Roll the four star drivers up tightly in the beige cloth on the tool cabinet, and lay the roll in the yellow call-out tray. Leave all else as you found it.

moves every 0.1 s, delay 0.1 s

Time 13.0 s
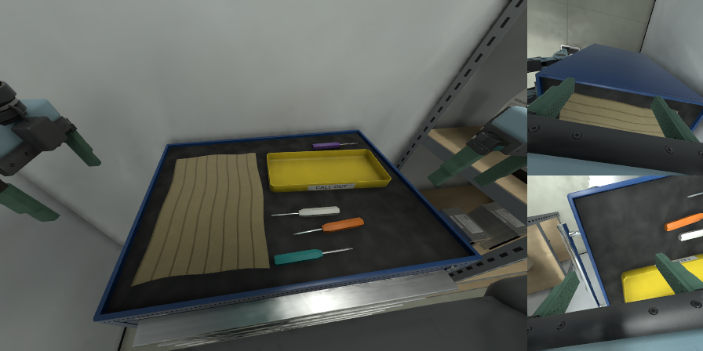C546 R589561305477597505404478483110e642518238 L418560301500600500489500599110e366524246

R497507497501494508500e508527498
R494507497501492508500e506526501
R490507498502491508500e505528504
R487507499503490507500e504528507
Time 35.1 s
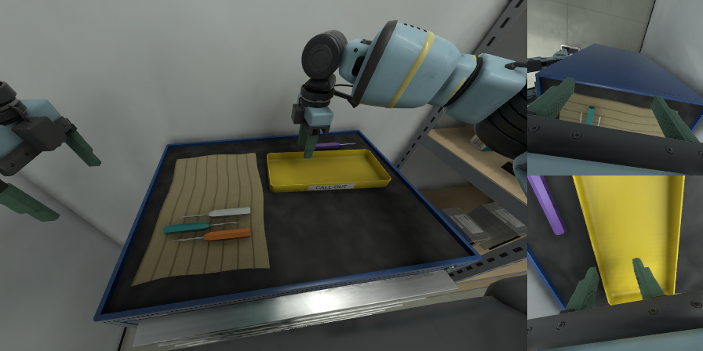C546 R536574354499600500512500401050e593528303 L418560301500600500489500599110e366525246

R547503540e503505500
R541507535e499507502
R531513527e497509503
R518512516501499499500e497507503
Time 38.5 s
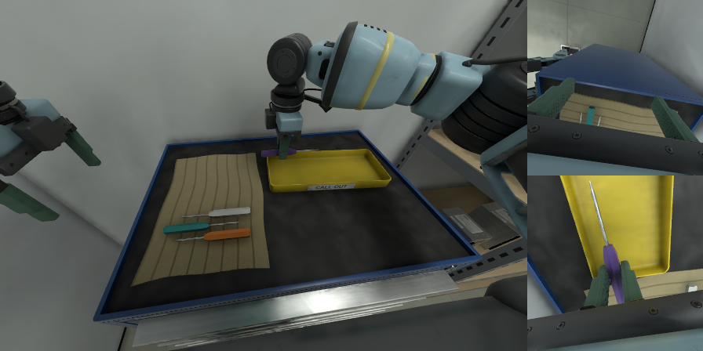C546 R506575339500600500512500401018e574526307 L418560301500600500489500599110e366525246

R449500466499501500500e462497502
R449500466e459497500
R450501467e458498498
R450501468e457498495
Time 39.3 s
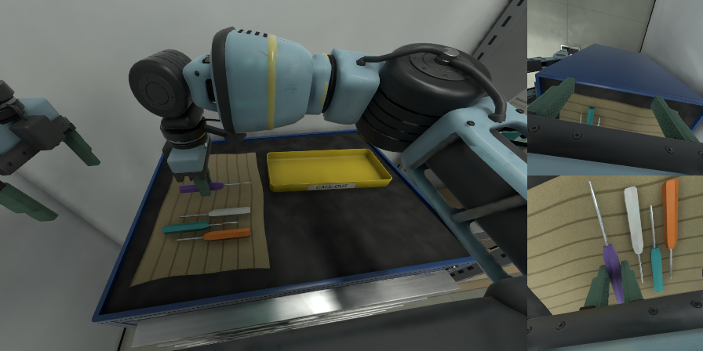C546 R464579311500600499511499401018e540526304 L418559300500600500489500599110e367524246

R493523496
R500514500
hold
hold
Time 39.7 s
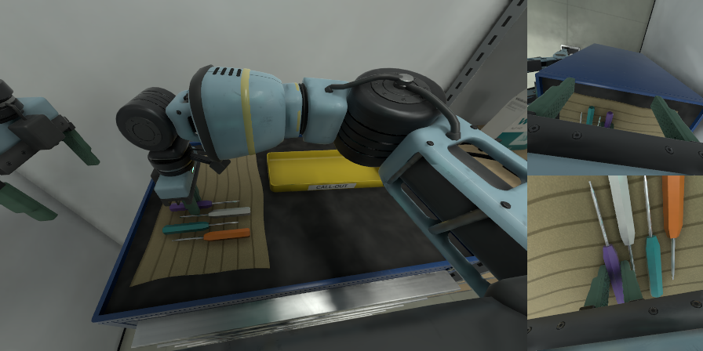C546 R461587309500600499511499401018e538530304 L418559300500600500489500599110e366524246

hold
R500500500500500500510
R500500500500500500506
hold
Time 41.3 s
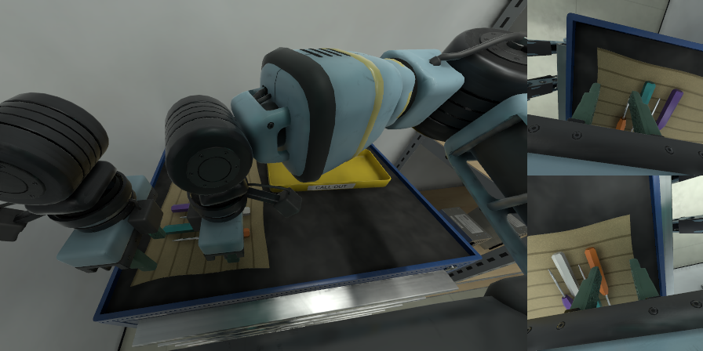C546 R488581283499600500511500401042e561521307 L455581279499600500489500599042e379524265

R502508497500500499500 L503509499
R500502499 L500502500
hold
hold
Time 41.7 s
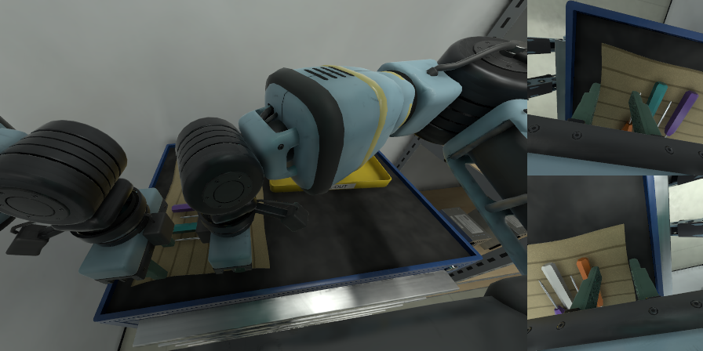C546 R489584282500600500511500401042e562522307 L456584279500600500489500599042e380525266

R500509501500500500491 L501508498500500500491
R500516501 L501515496
R500512501 L501511497
L500503499
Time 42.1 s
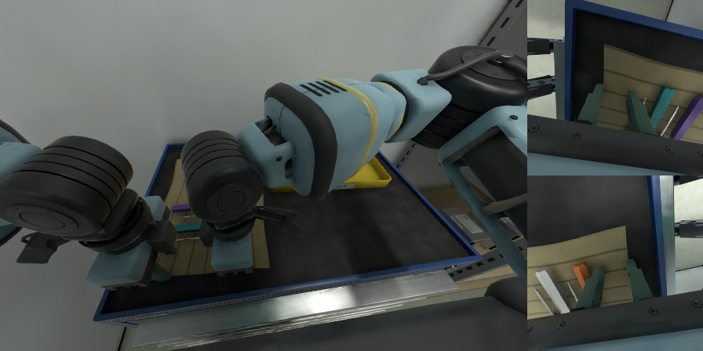C546 R489588282500600500511500401033e561525308 L456588277500600500489500599033e380527267

L500500499
hold
hold
hold
R500501500 L500501500
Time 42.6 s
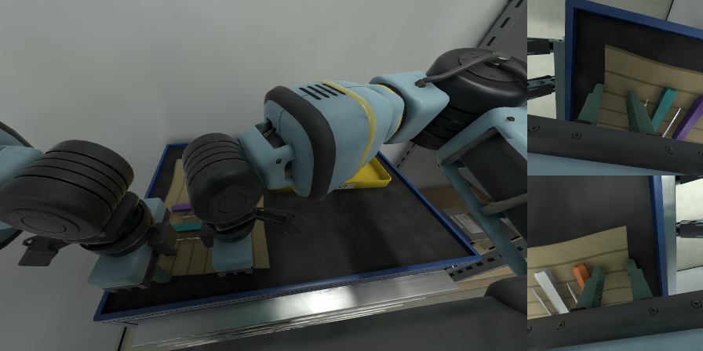C546 R489588282500600500511500401033e561525308 L456588277500600500489500599033e380527267

R500502500 L500502500
R500503500 L500503500
R500504500 L500504500
R500504500499500500490 L500503501500500500491
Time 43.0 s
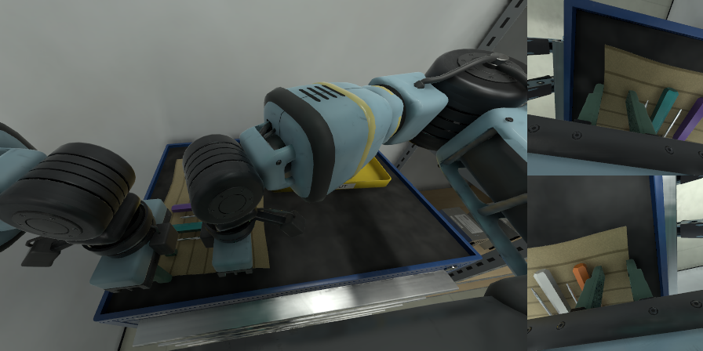C546 R489588282500600500511501401033e561525308 L456589277500600500489500599033e380528267

R500504501499500500490 L500501502
R500504502500500500490 L500500503500500500490
R501504502500500500490 L500501503
R500504502500500500490 L499503502500500500492
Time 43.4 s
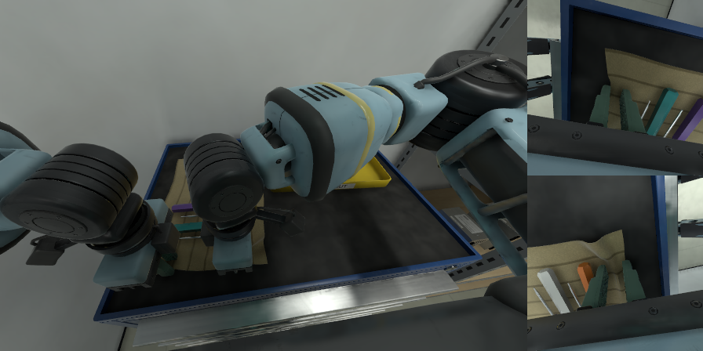C546 R489588283499600500511500401014e562525308 L456589278500600500489500599016e380528267

R500504503499500499494 L499503503500500500492
R500504503499500499494 L499504503500500500495
R500504503 L499504503
R501504502500500500500 L499504503
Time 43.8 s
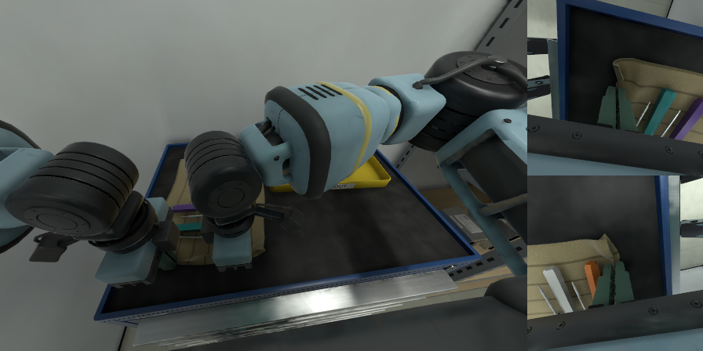C546 R488588284500600500511500401004e562526308 L456589279500600500489500599002e380529267

R501504502
hold
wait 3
R500495503496500499500 L499495502496500500500
R500486505492500498500 L499486504492500500500
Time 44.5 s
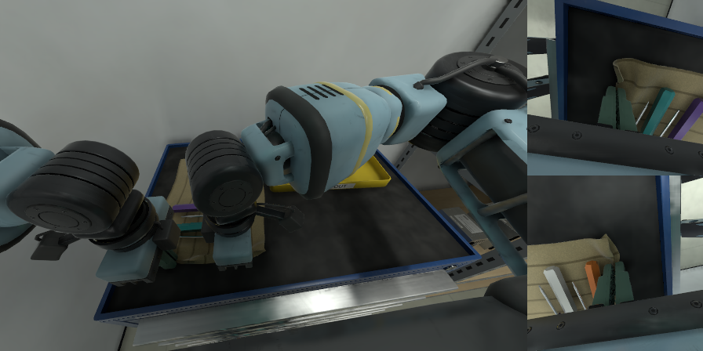C546 R489587284500600498511498401003e562526308 L456588279500600498489502599002e380528267

R500480508490500499495 L498480508490500499500
R499481512490501499500 L498480512490500499500
R498488519491501499500 L497487519491500499500
R497496526493500499500 L497495525493500500500
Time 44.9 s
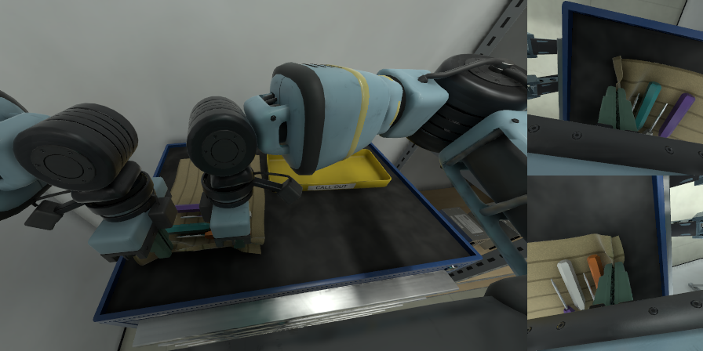C546 R488580290502599483510483402002e564527309 L455581285502599483489517598002e381527268

R497500529494500499500 L497500528494500500500
R497500528495500499500e495505501 L497500528495500500500e510501510
R497500528495500499500e495502500 L497499528495500499500e510500510
R497500528495500499500 L497499528495500499500e511503510
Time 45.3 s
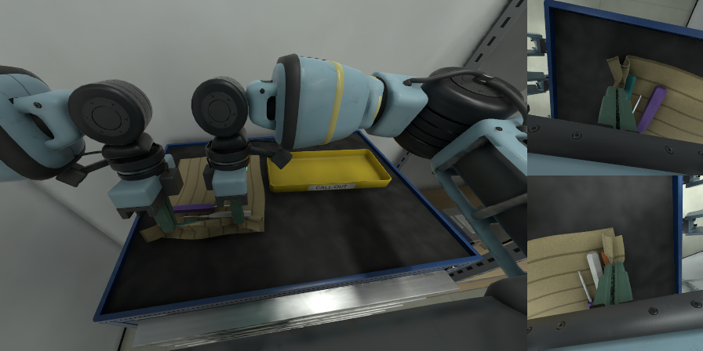C546 R487580300503597475510475404002e562530309 L454580295502597476490525596002e386528272

R497500528494500500500 L497501528494500500500e514503512
R498502527494500500500 L497501527494500500500
R498504523493500499500 L497503523493500499500
R498507516491500499500 L498507516491500499500
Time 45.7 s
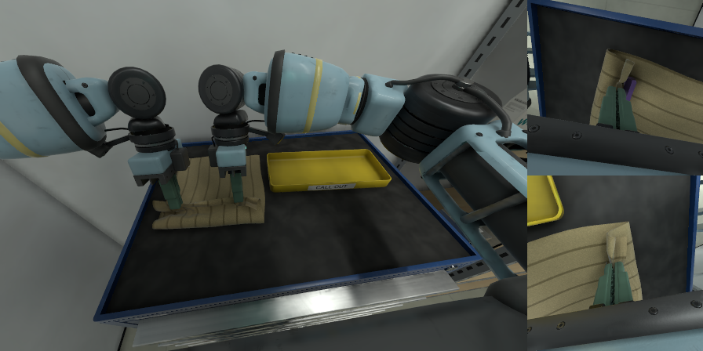C546 R486580312504594466510466407002e557534309 L453581307503594467490534594002e392531278

R499505508494500499500 L499506508494500500500
L500502503498500500500
hold
hold
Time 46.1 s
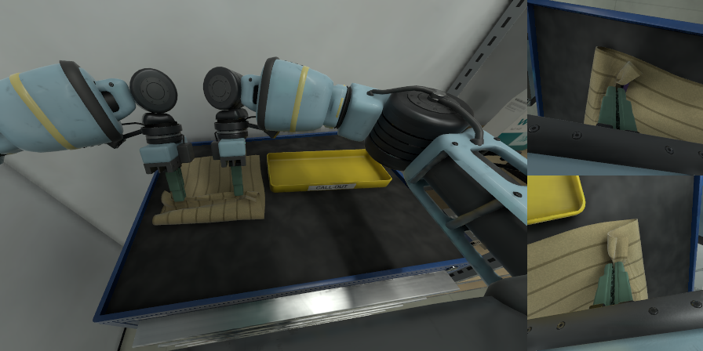C546 R485582315505591460510459409002e554536309 L453582311504591460490541591002e394532280

hold
R500500501500500500514 L499500501500500500514
R499499501500500500522 L499498501501500500522
R499497502504500501500 L500497502504499500500
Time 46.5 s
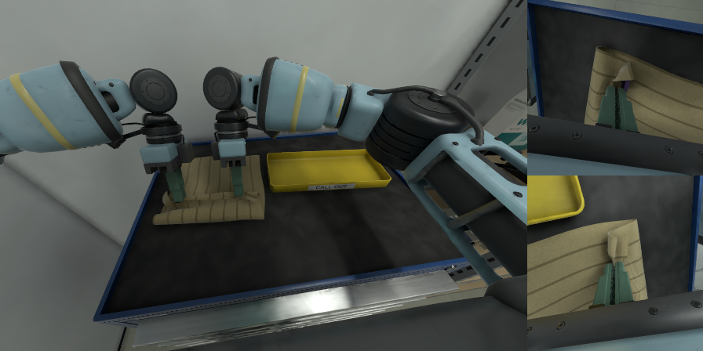C546 R485581316505591460510459409016e554536309 L452582311504591460490540591017e394532279

R499496504508500501500 L500496504508500501500
R499498512511500501500 L499497511511500502500
R498500521513500501500 L498499520513500501500
R498500527515500502500 L496500527515500501500
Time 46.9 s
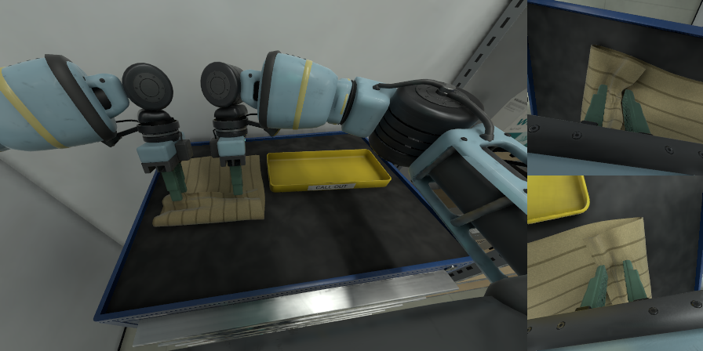C546 R485580320503596472510472405024e555532309 L452581315503596472489528595024e393530278

R498499531516500502518e502488498 L494499531516500502518e499492498
R500496537515500502500 L492496535515500502500e501491499
R501495541514500501500 L490494540514500502500
R499499546509500501500 L491499546509500501500
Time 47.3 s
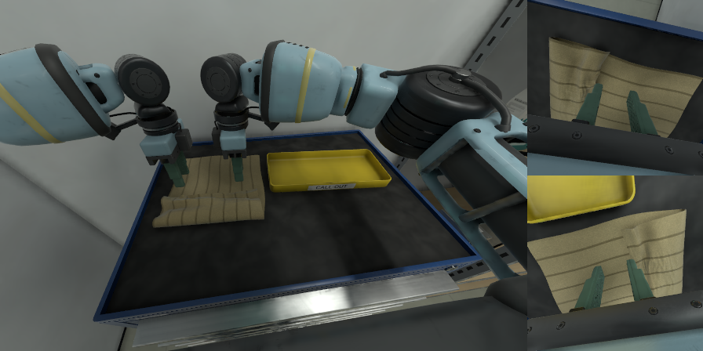C546 R484579334500600494511494401042e555528308 L449580329500600495489505599042e394527278

R496505548 L493505548
R496512540501500500500 L495511540501500500500
R497514528 L497514528
R499510513 L499509513
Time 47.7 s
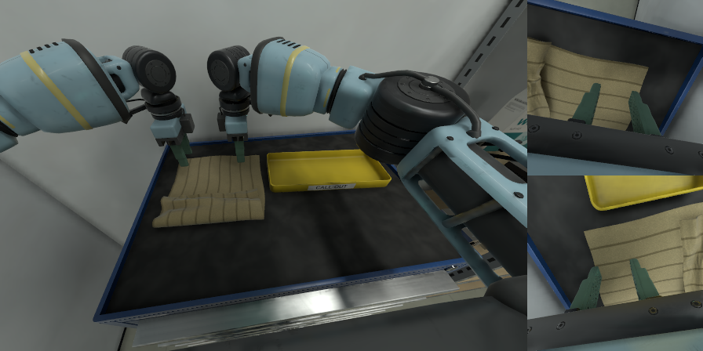C546 R483582352500600499511499401042e544533307 L446583347500600500489500599042e403531284

L500503503
hold
hold
R499508498500500500491 L500509501500500500491e500501500
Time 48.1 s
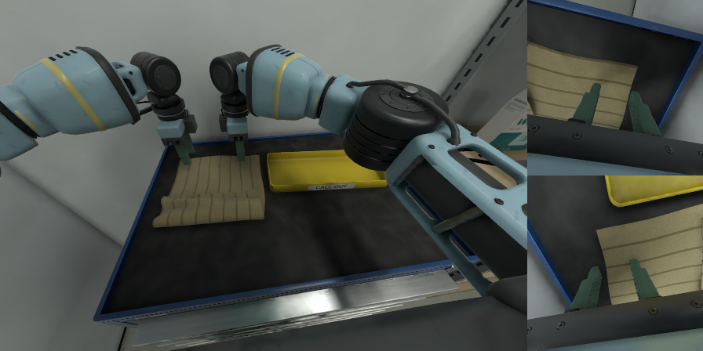C546 R483583355500600500511500401042e544533307 L446584349500600500489500599042e403532285

R499515495 L501516501e501503501
R500512496 L501513501e501504501
hold
hold
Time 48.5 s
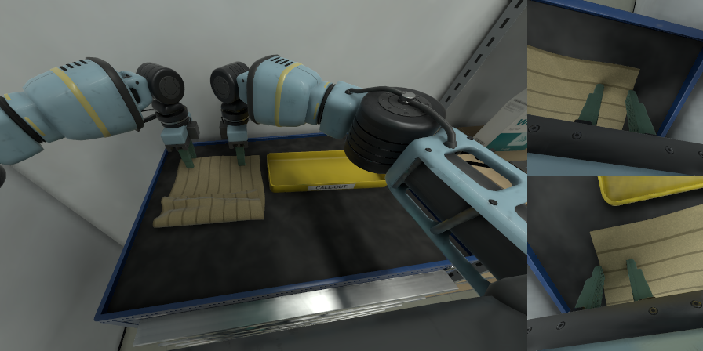C546 R483588353500600500511500401033e545536307 L446589350500600500489500599033e404533285

hold
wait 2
R500501500 L500501500
R500503500 L500502500
R500504500 L500504500
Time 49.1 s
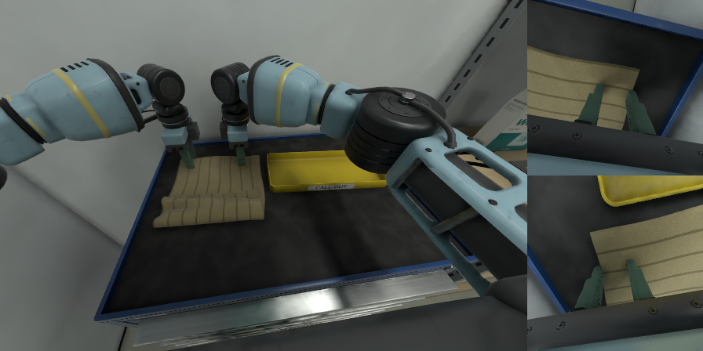C546 R483588353500600500511500401033e545536308 L446590350500600500489500599033e404534285

R500505500 L500505500
R500506499500500500490 L500504500500500500492
R500505498499500500490 L500504499
R500505498499500500490 L500505498500500500490
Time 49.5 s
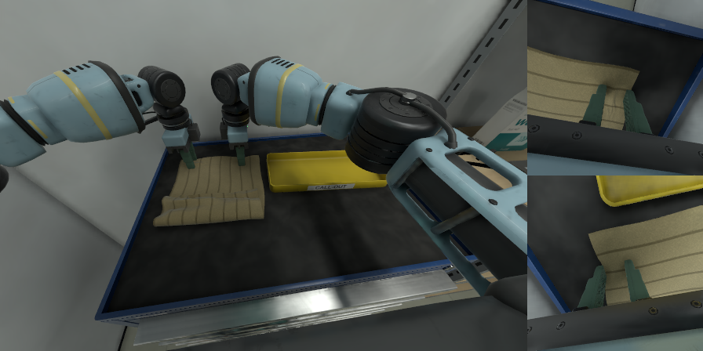C546 R483588353500600501511501401023e545536308 L446590350500600501489499599025e403534285

R500505498499500500490 L500505498
R500505498499500500491 L500505498499500500492
R500505497 L500505498
R500505497499500500495 L500505498
